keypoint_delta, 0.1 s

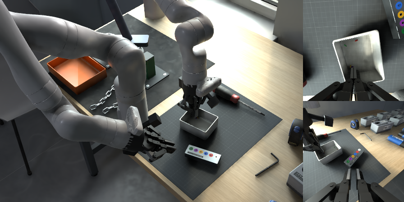R -27 892 705, 76 62 19, 22 3 -98, 11. L 66 941 884, 0 100 0, -77 0 -64, 0. Camera 981, -6 71 71, 100 8 0

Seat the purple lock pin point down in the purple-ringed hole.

L499508500501500500501500499
